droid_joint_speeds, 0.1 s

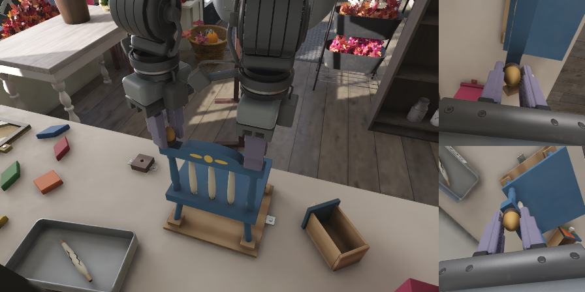R joints 118 15 -116 92 -71 26 98, 508 -71 269, 0 0 -100, -93 37 0, 27. L joints 126 13 -128 97 -57 32 -98, 507 87 269, 0 0 -100, -100 -2 0, 27. Torso joints 478. Base. Camera 830 139 587, -69 -25 -68, -33 94 -1

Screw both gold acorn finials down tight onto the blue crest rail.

[0.00, -0.02, 0.02, -0.01, -0.04, -0.01, 1.94, 1.00, 0.00, 0.00, 0.00, -0.02, -0.01, 0.02, -1.93, 1.00, -0.005, 0.000, 0.000, 0.00]
